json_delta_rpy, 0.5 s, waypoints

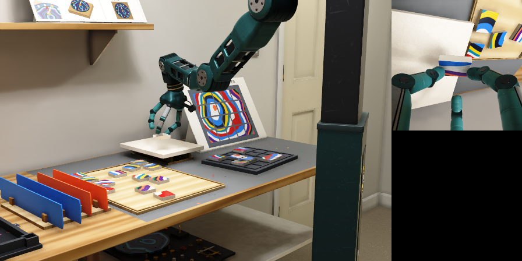R 548 -286 124, 35 26 -90, 62 65 43, 45, tips 0 -29 154, 23 13 154, -32 18 152. Base. Camera -233 1374 479, 35 -92 -19, -93 -36 0

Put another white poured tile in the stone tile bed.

{"arm": {"position": {"x": -99.1, "y": -118.0, "z": -3.9}, "rotation": {"roll": -16.6, "pitch": 3.3, "yaw": -38.3}, "grip": 0.20, "thumb": {"thumb_x": 0.0, "thumb_y": 7.9, "thumb_z": -2.4}, "index": {"index_x": -11.6, "index_y": -6.2, "index_z": -4.8}, "middle": {"middle_x": -0.3, "middle_y": 0.2, "middle_z": 0.0}}}
